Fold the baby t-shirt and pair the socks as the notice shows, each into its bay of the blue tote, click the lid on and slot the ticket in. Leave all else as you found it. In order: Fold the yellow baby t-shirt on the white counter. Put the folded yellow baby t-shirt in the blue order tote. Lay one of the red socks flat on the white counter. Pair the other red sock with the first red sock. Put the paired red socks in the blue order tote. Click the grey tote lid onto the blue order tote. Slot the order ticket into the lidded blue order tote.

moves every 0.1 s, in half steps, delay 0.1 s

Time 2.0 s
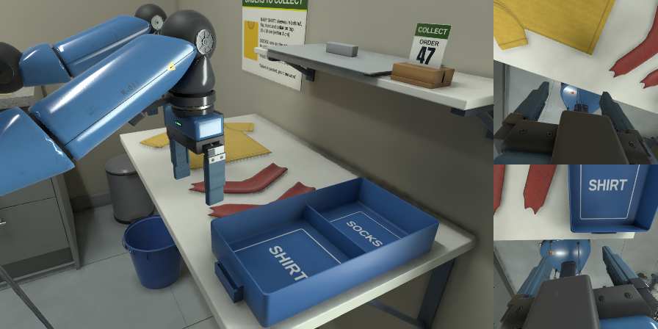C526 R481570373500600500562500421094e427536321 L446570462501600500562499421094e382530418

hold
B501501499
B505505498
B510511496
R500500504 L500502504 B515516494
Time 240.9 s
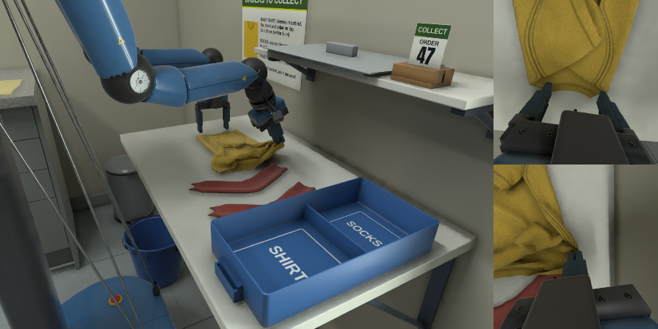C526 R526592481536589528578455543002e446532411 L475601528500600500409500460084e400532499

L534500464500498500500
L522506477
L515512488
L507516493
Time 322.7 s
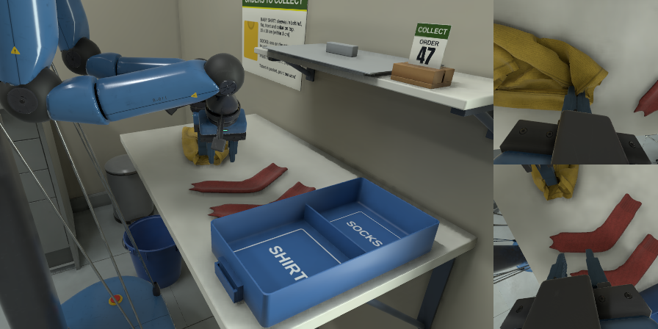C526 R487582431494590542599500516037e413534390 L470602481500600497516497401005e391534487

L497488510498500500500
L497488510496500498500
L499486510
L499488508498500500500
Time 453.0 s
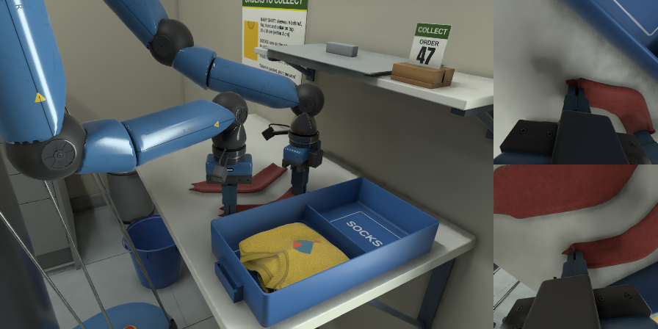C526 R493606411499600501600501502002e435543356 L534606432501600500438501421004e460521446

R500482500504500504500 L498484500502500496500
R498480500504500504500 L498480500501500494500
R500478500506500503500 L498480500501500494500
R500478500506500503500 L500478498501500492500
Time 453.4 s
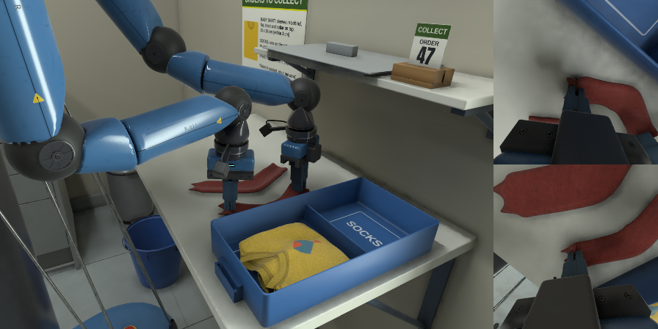C526 R493602411497600505600503502002e434543356 L534603432505600501439504421004e455524446

R500476502506500503500 L500474500501500492500
R498470502509500505500 L498470502503500492500
R496466504511500505500 L496468504503500490500
R497466506509500505500 L495468507503500490500
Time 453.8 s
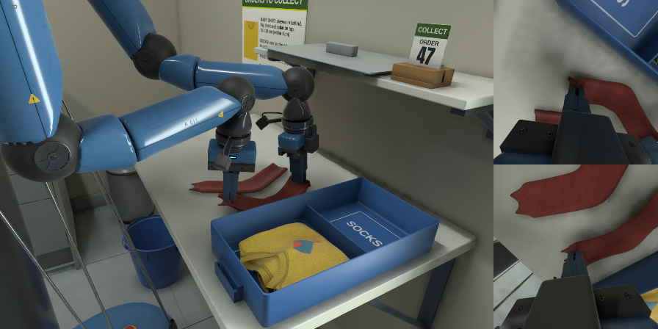C526 R492596411494599511600506502002e434543355 L534596432512599503439509421004e450528447

R495468509509500505500 L493468509503500490500
R495476511509500507500 L495476509503500490500
R493484511509500505500 L493484511503500492500
R493490513 L493490513501500494500
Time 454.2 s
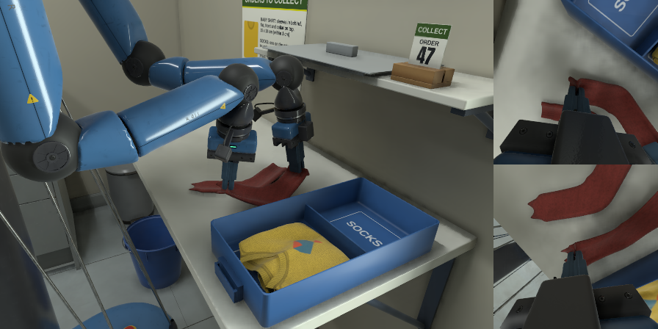C526 R491590413490598518599510502002e434543355 L532590434520598504440516422004e444532448

R492494515502500502500 L492496515
R490496519 L490496517
R488498521 L488498521
R487498524 L489498523
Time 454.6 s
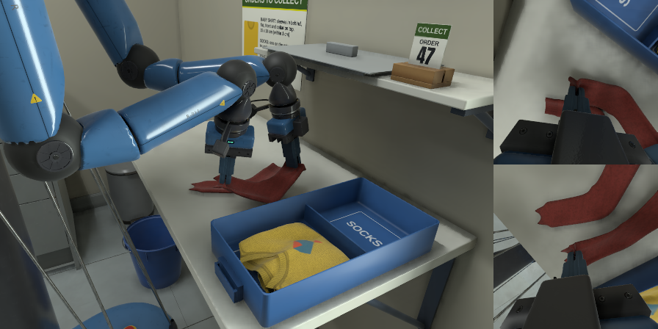C526 R490589417489597519599511503002e435543356 L530589437521598505440517422004e440534450

R487498524 L487498526
R485498526 L485498526
R485500526 L485500526
R487500526 L487500526
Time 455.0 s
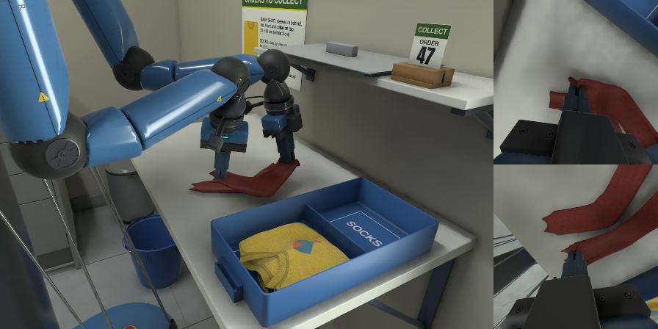C526 R487589423489598519599511502002e435543357 L528589443521598505440517422004e436536452

R487498524 L487500524
R487498524 L487500524
R488500519 L490498521
R493500511 L493500511
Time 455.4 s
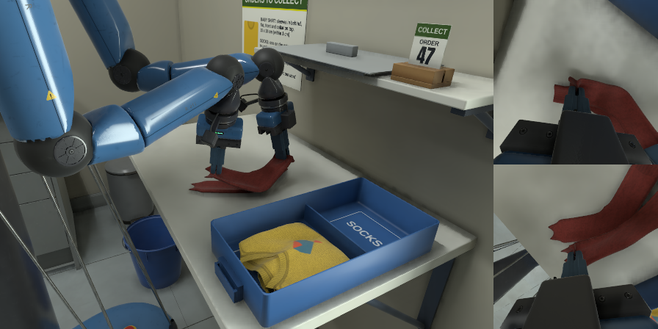C526 R484589428489597519599511502002e436543358 L525589448521598505440517422004e433537454

L496500502
hold
hold
hold
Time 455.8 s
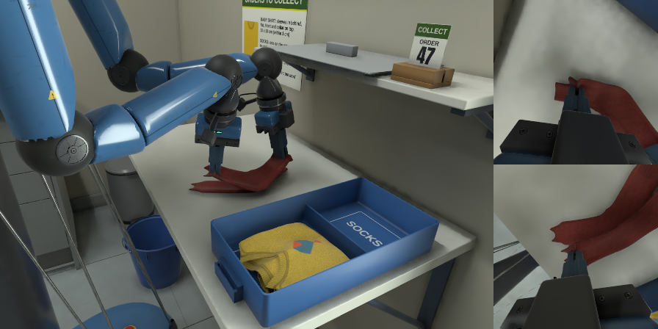C526 R483589429489597520599511503002e437543359 L524589449521598505440517422004e432537454

hold
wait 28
R497500506 L498500504
R495500511 L497500510
R493502511 L495502513498500500500
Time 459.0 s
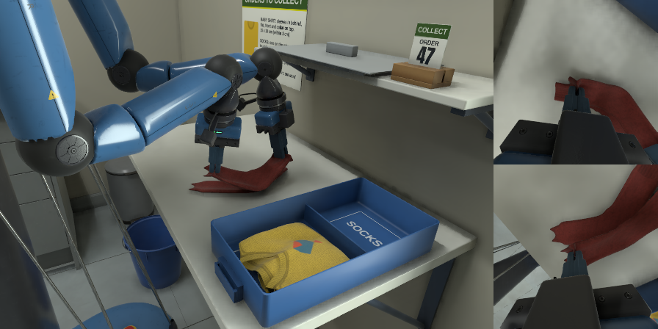C526 R483589429489597520599511502002e437543359 L524589450521598505440517422004e432537454

R493504513500500498500 L495502513
R492504515 L493504513
R491506513 L493506513
R493508513 L493508513498500502500
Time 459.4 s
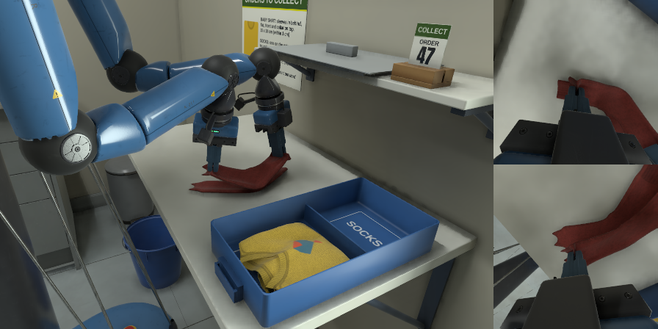C526 R482589432490598519599510502002e437543359 L523590452521598504440516422004e431538455

R493508513498498498500 L493508513
R493510511 L495510513498500502500
R493514511 L495514511496500502500
R495518511 L495518511494500503500
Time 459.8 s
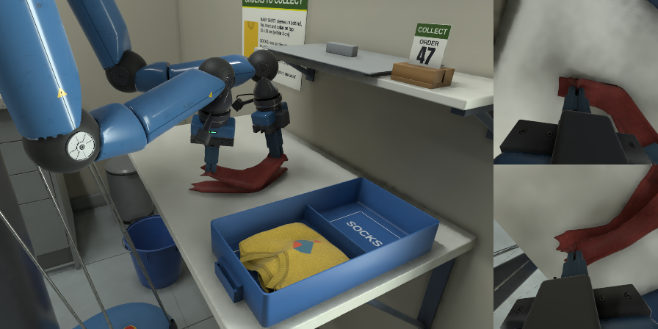C526 R480592435490598518600509503002e438542361 L522592455520598503440514421004e430538456

R495520509498500500500 L495520511492500503500
R495520507 L497520508492500503500
R497520506500500498500 L497520506492500503500
R497518506500500498500 L497518506492502503500
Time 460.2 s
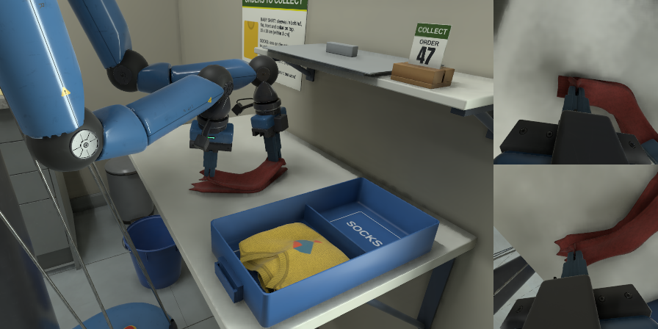C526 R479596437490598517600509503002e438542362 L521596457517598497439509421004e431538458

R496516504 L496516504490502503500
R496516504498500500500 L496514504490500503500
R498514504 L498514504492500503500
R498512504 L498512504492500503500
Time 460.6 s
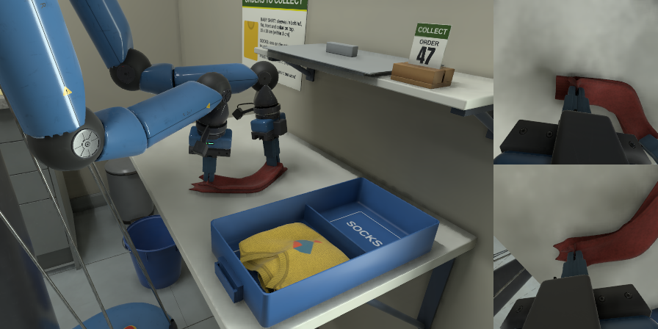C526 R478600438491598516600509503002e438542362 L520600459515598491439502421004e432538459

R498510502500500498500 L498512502492500503500
R498510500 L498510500494502501500
R498508500 L498508500494502501500
hold
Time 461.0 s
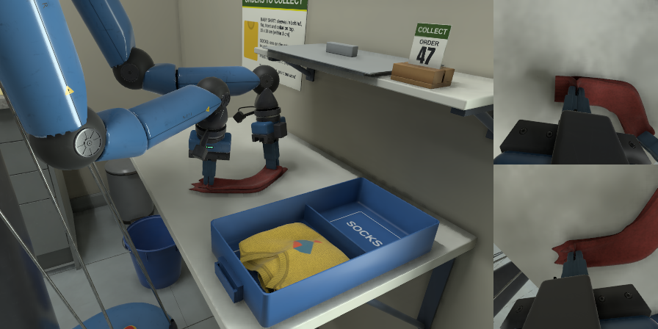C526 R478603438492598516600508503002e438542363 L520602459513598485438496421004e433537460

hold
R500500500 L500500500
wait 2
R502494500 L500498500498500500500
R504490500 L500498500496500500500
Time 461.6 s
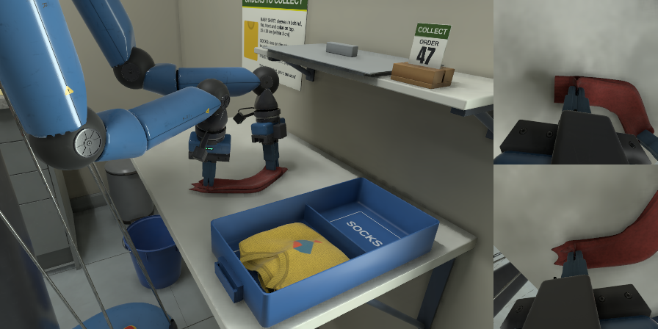C526 R478603438492598516600508503002e438542363 L520603459513598484438495422004e433537460

R508486501500498500500 L500498500494500501500
R508486501 L500498500494500501500
R510486501502498498500 L500498500492500501500
R512486501502496498500 L500498500492500501500
